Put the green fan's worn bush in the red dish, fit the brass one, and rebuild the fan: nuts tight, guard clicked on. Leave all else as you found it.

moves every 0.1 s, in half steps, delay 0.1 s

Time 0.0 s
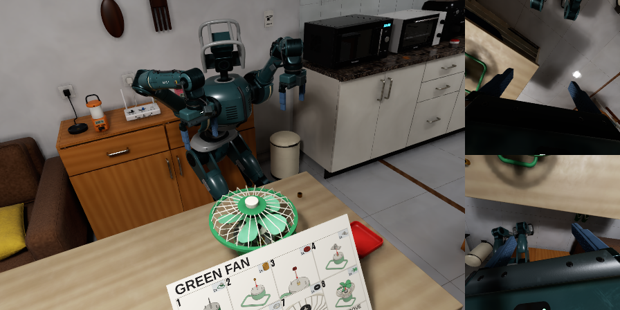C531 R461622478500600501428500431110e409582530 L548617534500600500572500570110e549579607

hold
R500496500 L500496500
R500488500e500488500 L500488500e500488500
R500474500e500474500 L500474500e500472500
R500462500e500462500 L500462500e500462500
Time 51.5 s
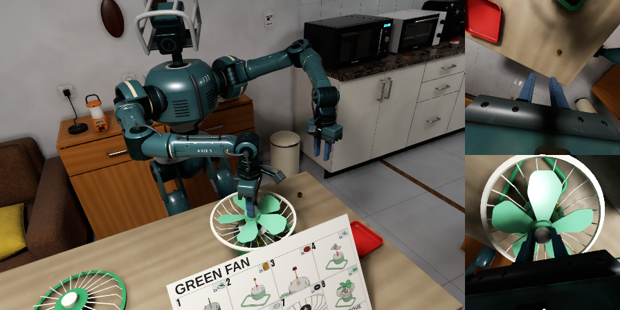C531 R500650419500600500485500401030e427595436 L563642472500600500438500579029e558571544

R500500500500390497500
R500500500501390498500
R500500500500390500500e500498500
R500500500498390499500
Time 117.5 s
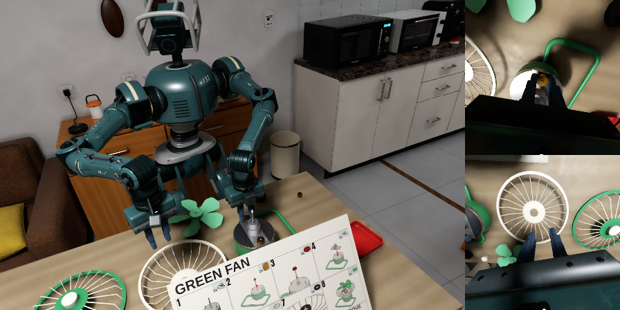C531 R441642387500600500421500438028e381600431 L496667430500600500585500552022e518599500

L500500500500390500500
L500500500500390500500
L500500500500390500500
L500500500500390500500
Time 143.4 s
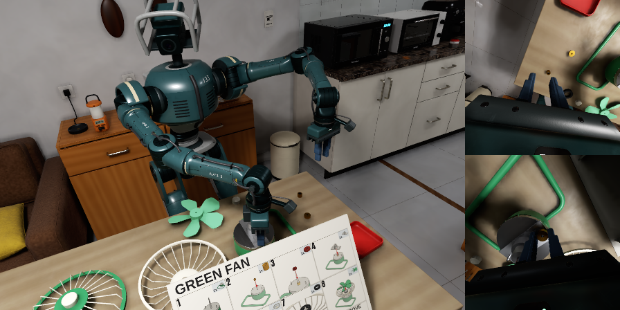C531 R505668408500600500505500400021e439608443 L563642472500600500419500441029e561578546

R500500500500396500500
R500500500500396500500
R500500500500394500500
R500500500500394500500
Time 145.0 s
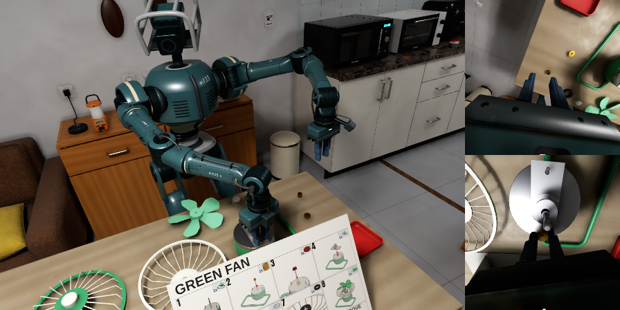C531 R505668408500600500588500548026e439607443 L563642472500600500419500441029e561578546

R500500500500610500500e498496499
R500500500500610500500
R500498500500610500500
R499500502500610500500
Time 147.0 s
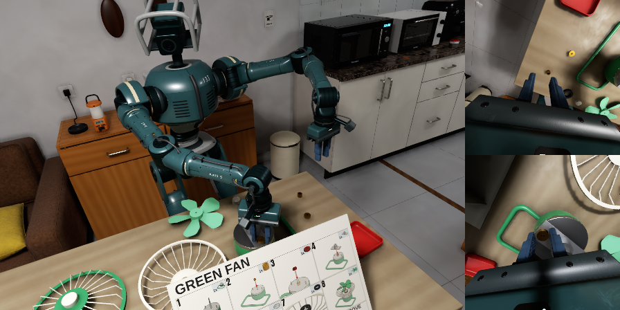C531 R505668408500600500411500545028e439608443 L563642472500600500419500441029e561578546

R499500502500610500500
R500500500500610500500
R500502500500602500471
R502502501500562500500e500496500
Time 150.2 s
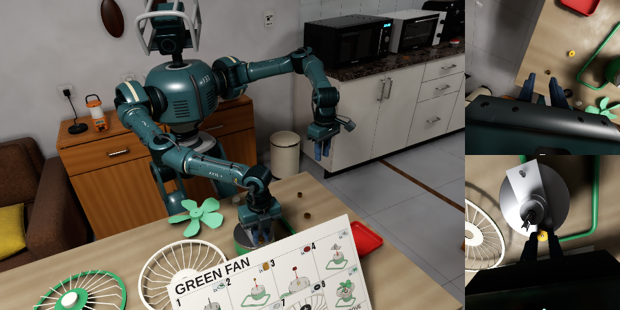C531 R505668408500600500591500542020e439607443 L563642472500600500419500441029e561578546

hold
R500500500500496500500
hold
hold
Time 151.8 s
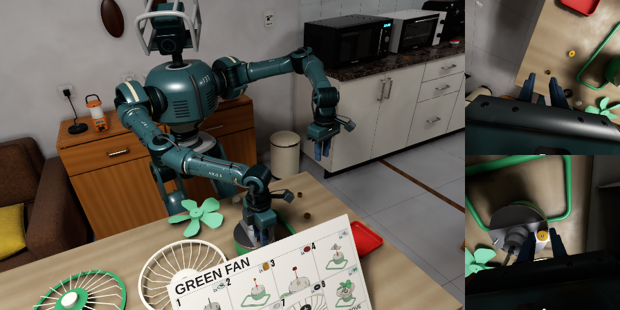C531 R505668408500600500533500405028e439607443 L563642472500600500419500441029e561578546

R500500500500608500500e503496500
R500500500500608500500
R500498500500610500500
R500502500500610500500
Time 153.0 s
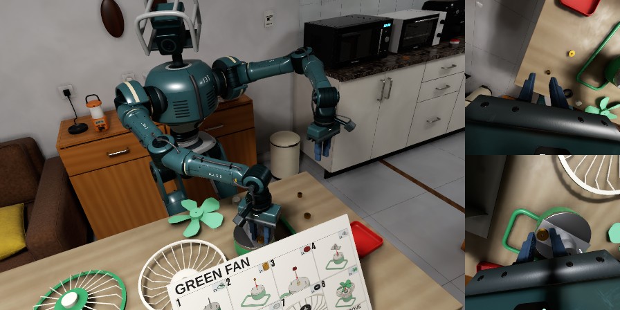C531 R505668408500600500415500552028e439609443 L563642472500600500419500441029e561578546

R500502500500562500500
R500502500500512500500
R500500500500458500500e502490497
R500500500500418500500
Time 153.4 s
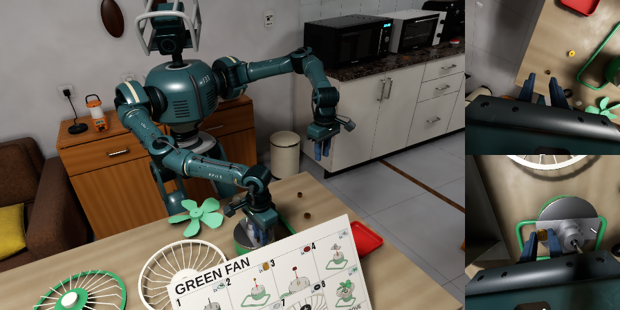C531 R505668408500600500443500582020e439609443 L563642472500600500419500441029e561578546

R500500500500400500500
R500500500500396500500
R502500501500396500500
R500500500500396500500
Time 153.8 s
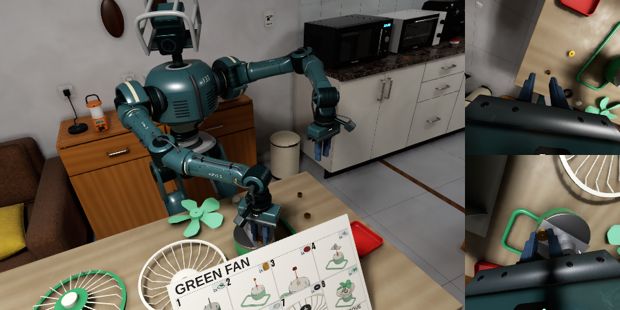C531 R505668408500600500405500532020e439608443 L563642472500600500419500441029e561578546

R500500500500398500500
R500500500500398500500
R500500500500396500500e501492498
R500500500500396500500
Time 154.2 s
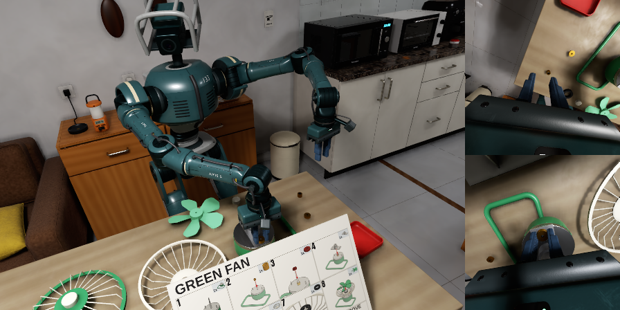C531 R505668408500600500410500457020e439609443 L563642472500600500419500441029e561578546

R500500500500396500500
R500500500500396500500
R500500500500398500500
R500500500500398500500
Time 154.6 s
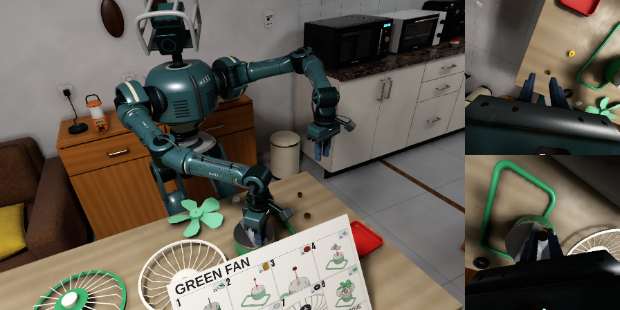C531 R505668408500600500466500406020e439608443 L563642472500600500419500441029e561578546

R500500500500396500500
R500500500500396500500e498492499
R500500500500396500500
R500500500500396500500
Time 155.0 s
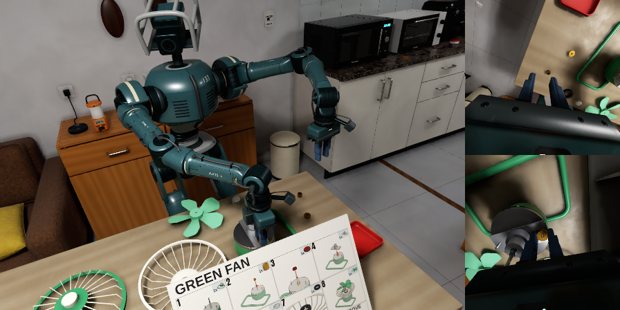C531 R505668408500600500541500409020e439607443 L563642472500600500419500441029e561578546

R500500500500398500500
R500500500500398500500
R501498498500396500500
R501498498500396500500
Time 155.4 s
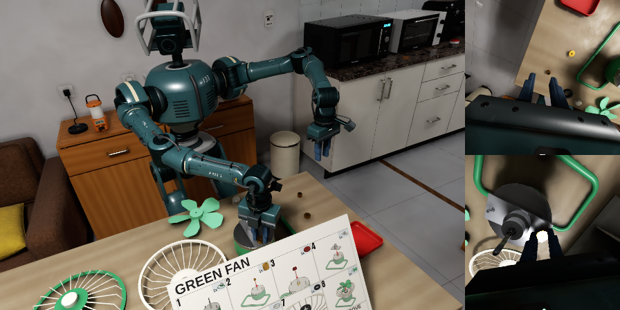C531 R505668408500600500593500463020e439607443 L563642472500600500419500441029e561578546

R501496498498396499500e495494496
R501496498498396499500
R501494498500396500500
R501492498500404500500
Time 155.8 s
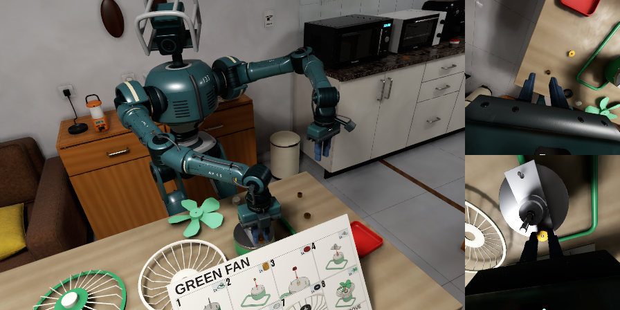C531 R505668408500600500592500539020e439607443 L563642472500600500419500441029e561578546

R501492498498440499500
hold
hold
hold
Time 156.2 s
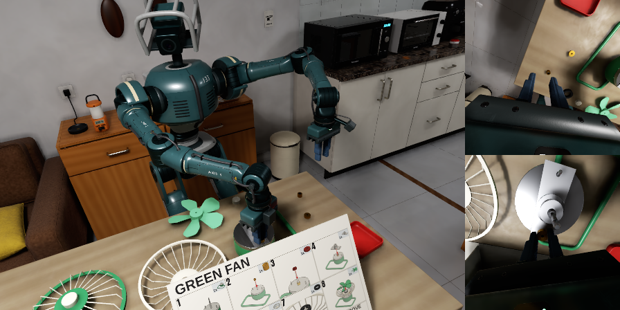C531 R505667408500600499565500576020e438607443 L563642472500600500419500441029e561578546

R502466501
R502428501500502500500e496460492
R497402508500516500500e485444486
R491400521502530501500 Le498494499
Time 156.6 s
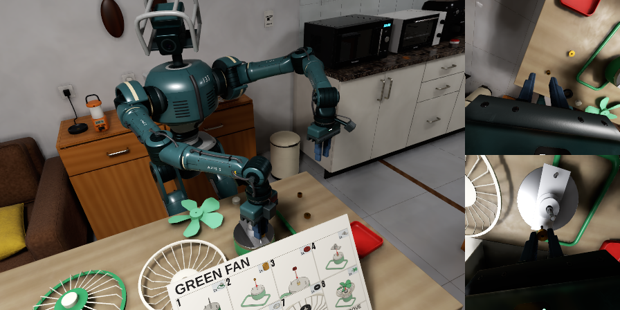C531 R505659408500600499566500576020e438603442 L563642472500600500419500441029e561578546

R483422548503536500500
R474452576501538498500
R465498590500538500500
R466532593502538501500
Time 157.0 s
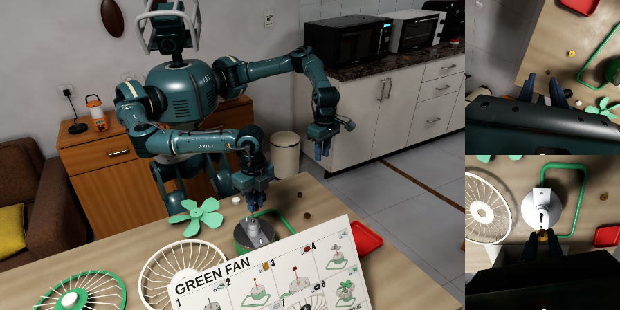C531 R502643418501600499582500557020e428595436 L563642472500600500419500441029e560577546

R469558592503538502500
R471568586502538501500
R472576582502538501500
R472578577503538500500
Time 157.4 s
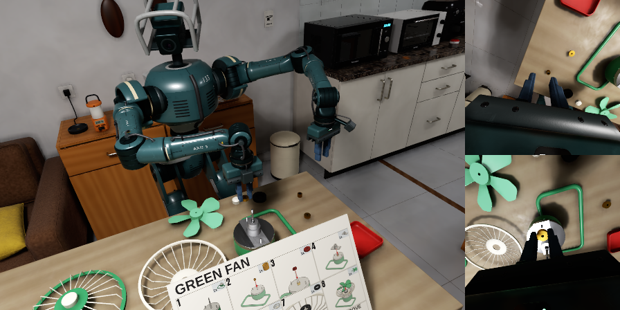C531 R494653437500600499595500532020e419602433 L563642472500600500419500441029e560577546

R473582573500538500500
R475584567500538500500
R480590561500538500500
R482590552500536500500
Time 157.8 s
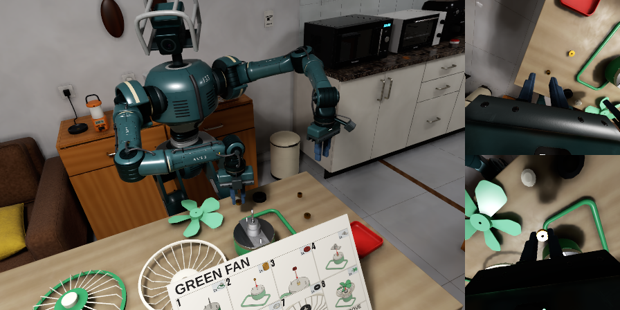C531 R488673455500600500600500500020e415615434 L563642472500600500419500441029e560577546

R488564531500522500500e498532509
R497536510e500512503
R500524500500502500500
R500522497
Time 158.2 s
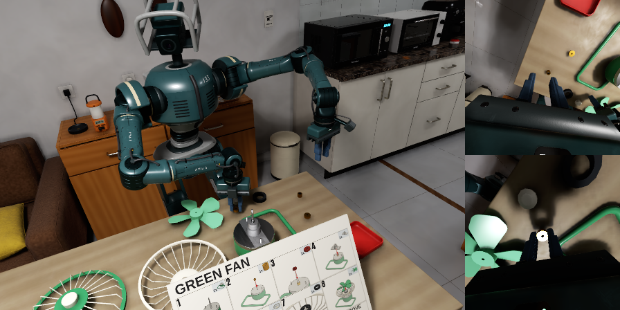C531 R486685460500600500599500486020e415620436 L563642472500600500419500441029e560578546

R500514497
hold
R500504500
hold
R500504500500500500510
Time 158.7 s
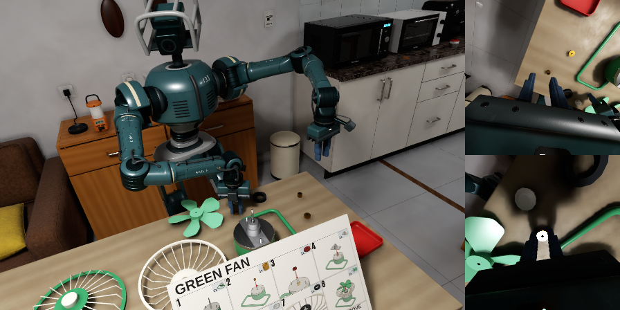C531 R486687460500600500599500486020e415621436 L563642472500600500419500441029e560577546

R500504500500500500508
hold
hold
R500494500500502500500
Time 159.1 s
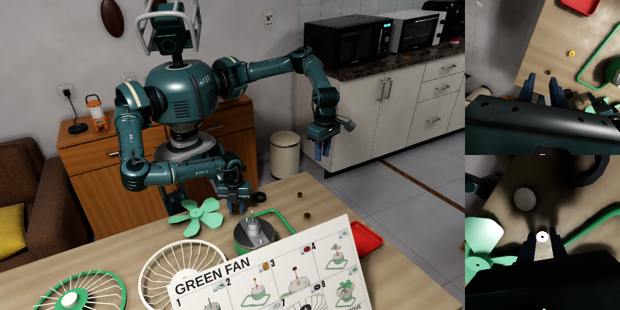C531 R486688460500600499599500486028e415621436 L563642472500600500419500441029e560578546

R500468500500512500500
R501440498501524498500
R502420494500530500500
R505412487500530500505
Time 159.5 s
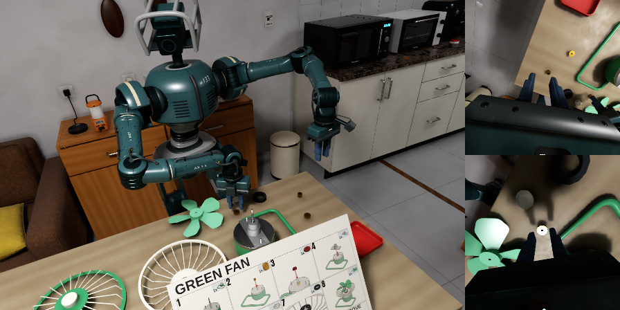C531 R486679460500600500597500474028e415619435 L563642472500600500419500441029e560578546

R511412473500530500500
R514418460502530501506
R518426445502532501500
R522434436500532500503
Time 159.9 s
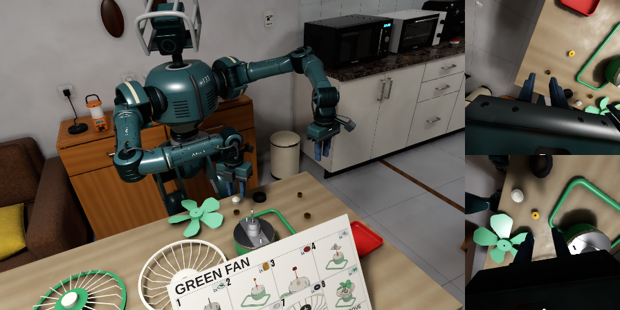C531 R489660453500600500588500453036e416611433 L563642472500600500419500441029e560578546

R524444430500530500500e514460498
R526452424500530500500
R527460420500530500500
R528468418500530500505
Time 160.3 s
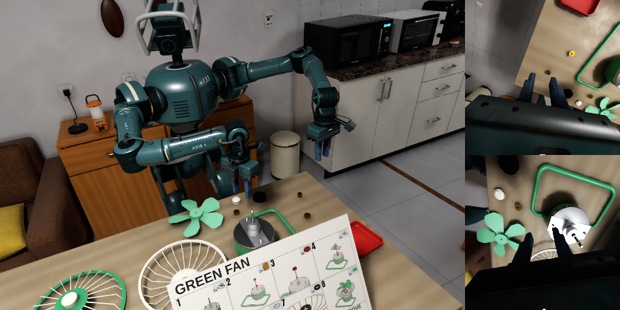C531 R494648437500600500575500433039e419603433 L563642472500600500419500441029e560578546

R528484415498530499500
R527500420498530499500
R517522450498530499500
R506536482497530500500
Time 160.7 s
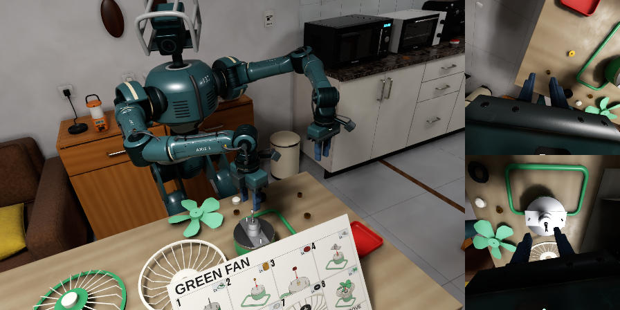C531 R500646420500600501557501418044e426600435 L563642472500600500419500441029e560578546

R500544500499530502500
R500540500500528500500
R500526500500518500500
hold
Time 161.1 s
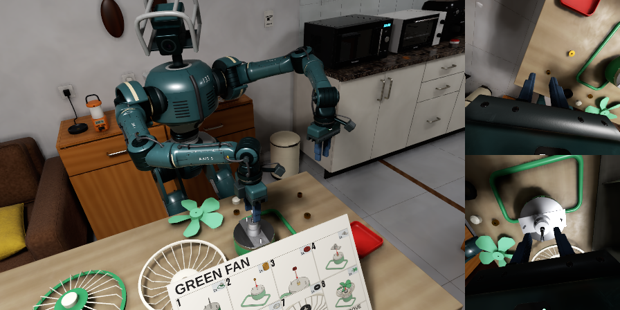C531 R500654419500600500539500408044e427604436 L563642472500600500419500441029e560578546

hold
hold
hold
R500520500
R500538500
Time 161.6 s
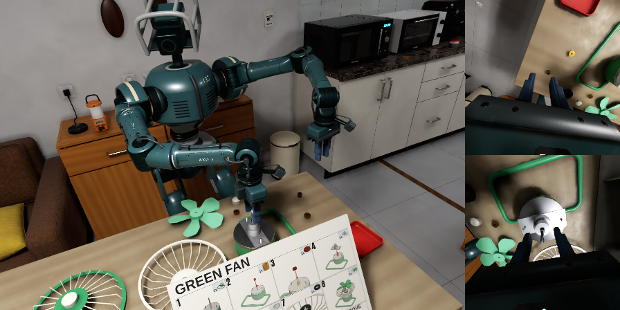C531 R500655419500600500538500408044e427605436 L563642472500600500419500441029e560578546

R500544500
R500536500e496510502
R499522502
hold
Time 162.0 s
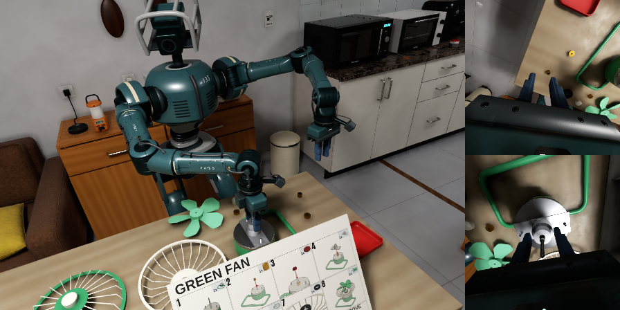C531 R500663419500600500538500408044e427608437 L563642472500600500419500441029e560577546

hold
R501500498498500499460
R501500498498500499460
R500500500500500500460
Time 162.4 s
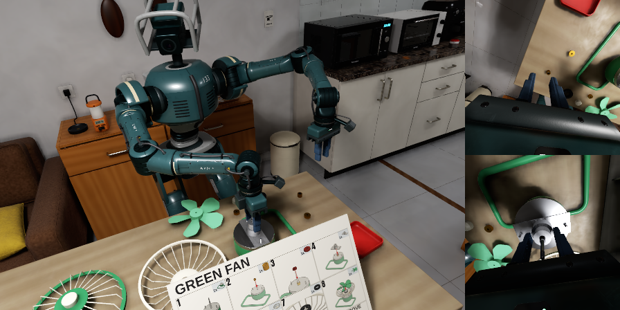C531 R500664419500600500538500408037e427608437 L563642472500600500419500441029e560577546

R500500500500500500467
hold
hold
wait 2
R500466500
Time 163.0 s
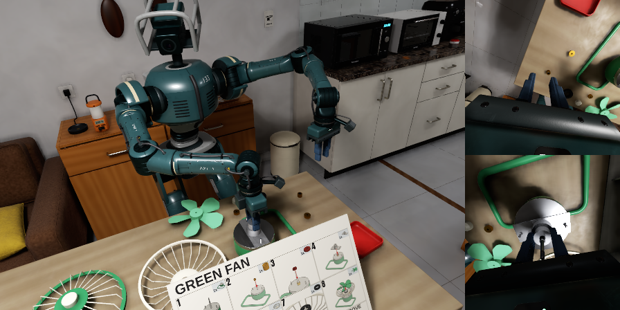C531 R500664419500600500538500408031e427608437 L563642472500600500419500441029e560577546

R500434500
R500418500
R499420502
R500420500
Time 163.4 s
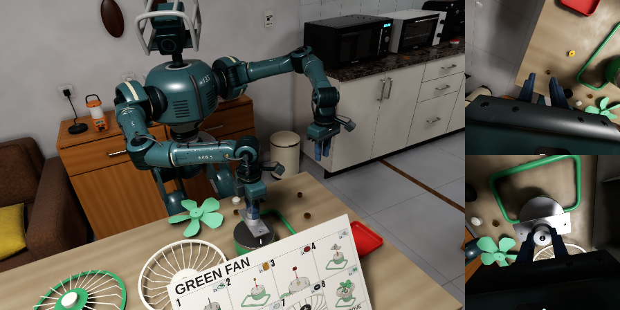C531 R500648419500600499538499408031e427601436 L563642472500600500419500441029e560577546

R493424502
R462446506502506501500
R426474511500512500500e421490471
R405500512501514498500e398508471
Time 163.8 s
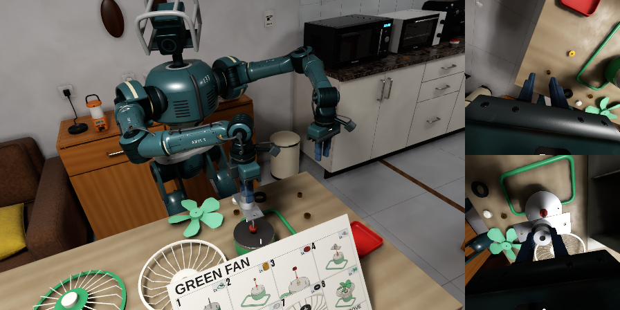C531 R495637420500600499535499406031e424597434 L563642472500600500419500441029e560577546

R398518514503514500500e393518477
R398530514502516501500e396526487
R401534514500516503500e400526495
R401536514502514501500e399518502
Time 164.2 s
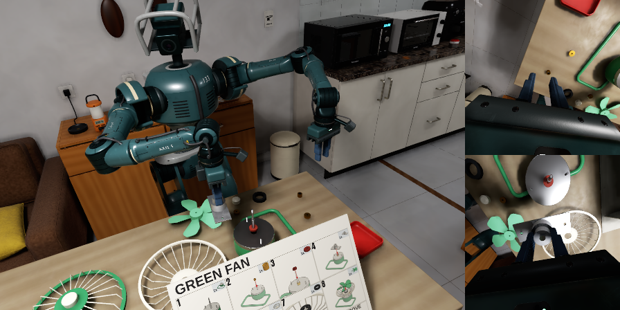C531 R473641423500600499525499403031e402600430 L563642472500600500419500441029e560578546

R401542514502514501500
R401540514500514500500
R403540513500514500500
R405542512502514501500
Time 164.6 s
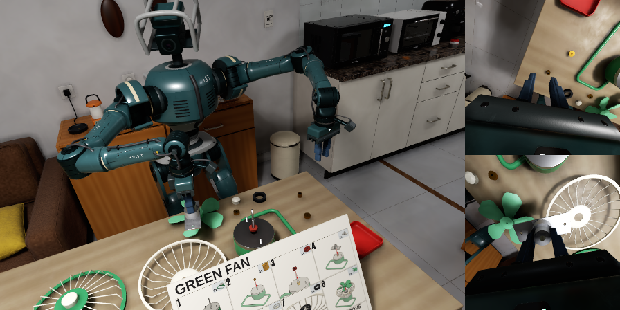C531 R451649426501600499514499401031e379604431 L563642472500600500419500441029e560577546

R406544513502514501500
R406546513500514500500
R408548514500514500500
R409552513500514500500
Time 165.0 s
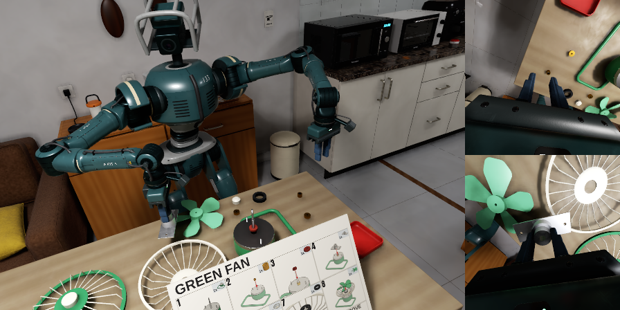C531 R429661429501600500502500400031e354605442 L563642472500600500419500441029e560577546

R413556511500514503500
R421564510500512503500
R433568508500508500500
R461554505500504500500
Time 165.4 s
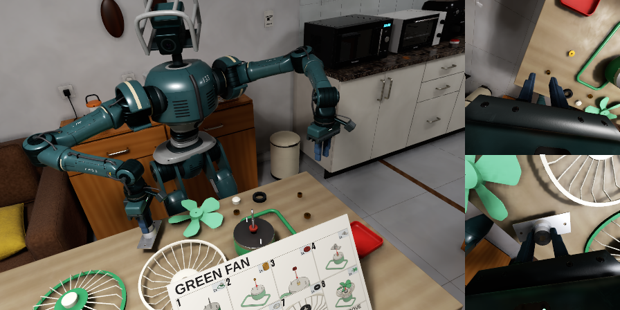C531 R411675431500600500494500400031e341602452 L563642472500600500419500441029e560577546

R486534502500502500500
R500524500
R502520501
R500512500
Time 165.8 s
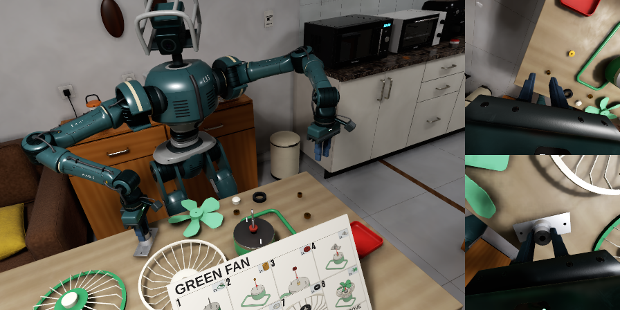C531 R410681431500600500493500400031e341602453 L563642472500600500419500441029e560577546

hold
hold
R500502500500500500513
hold
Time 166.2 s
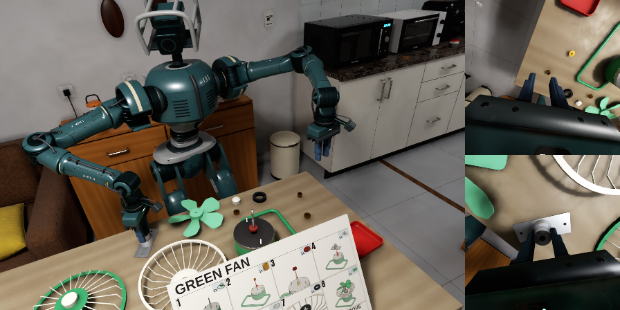C531 R410681431500600500493500400036e341603453 L563642472500600500419500441029e560577546

hold
hold
R501496498
R501474498
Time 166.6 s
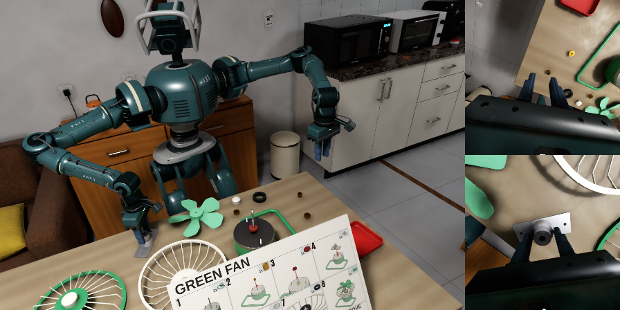C531 R410682431500600500493500400044e341603452 L563642472500600500419500441029e560577546

R507452501
R536440496
R571438490500500500497
R594446487e570520443
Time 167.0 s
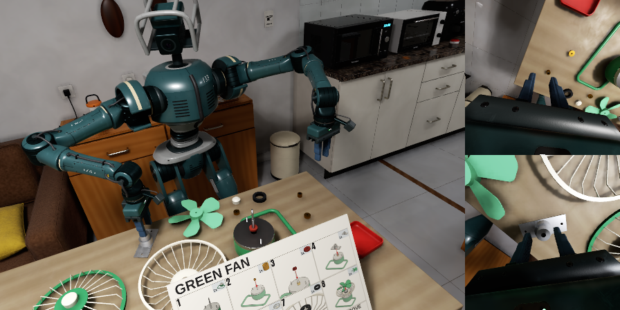C531 R415671430500600500493500400044e342602452 L563642472500600500419500441029e560577546

R601454488e585516440
R604460487e593512443
R605462486
R605464486
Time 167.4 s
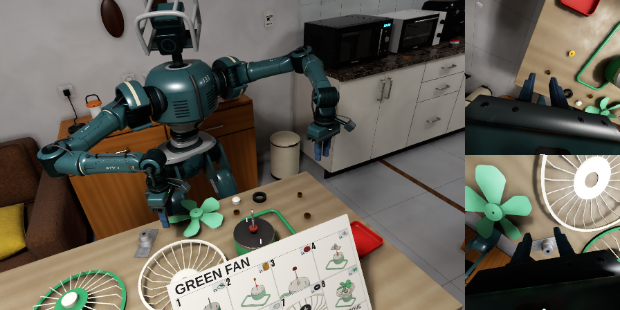C531 R437661428500600500493500400042e360606439 L563642472500600500419500441029e560577546

R605466486
R607468487
R607470487500500500497
R608470485
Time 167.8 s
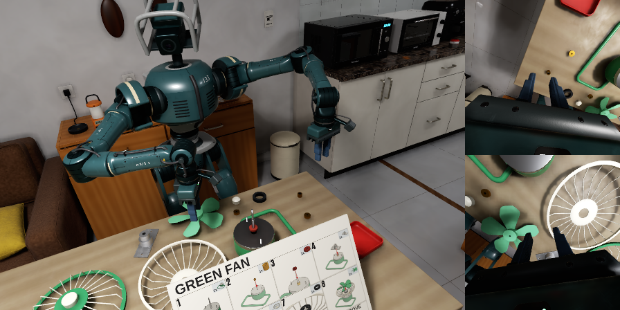C531 R460654425500600500493500400038e382607431 L563642472500600500419500441029e560577546

R606470484
R605472486
R607476487500500497500
R608484485e610476522
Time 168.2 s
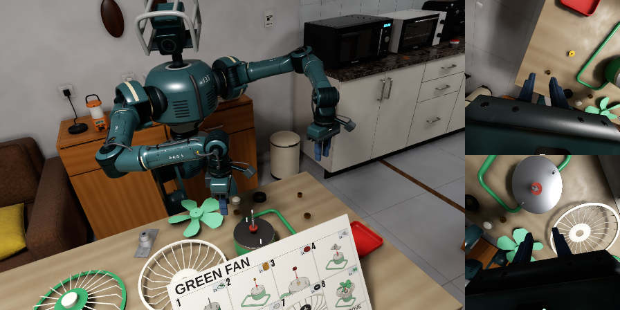C531 R483648422499600500493500400038e407604430 L563642472500600500419500441029e560577546

R601496485498500499497
R561526490498500499497
R519556495
R499570494
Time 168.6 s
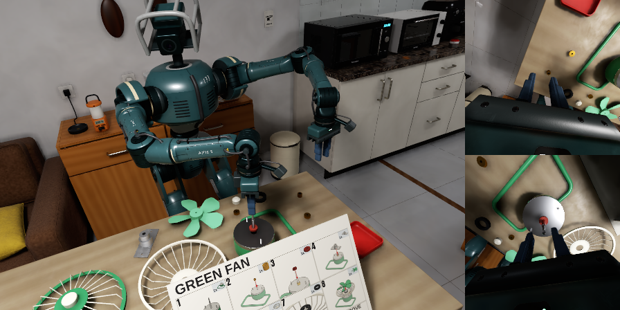C531 R500650420499600500492500400035e427601436 L564642472500600500419500441029e560577546

R498566496
R498542499
hold
hold
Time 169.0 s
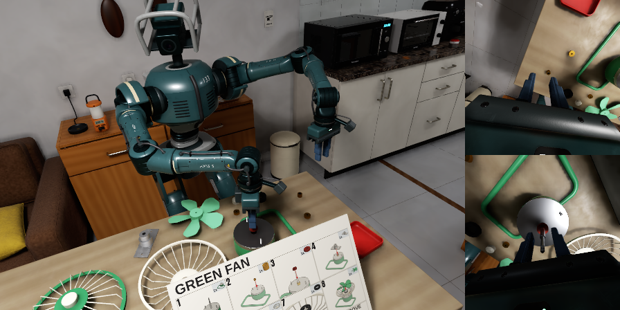C531 R500661419500600500493500400035e427608436 L563642472500600500419500441029e560577546

R500500500
R500502500
R500518500
R500532500
R500532500
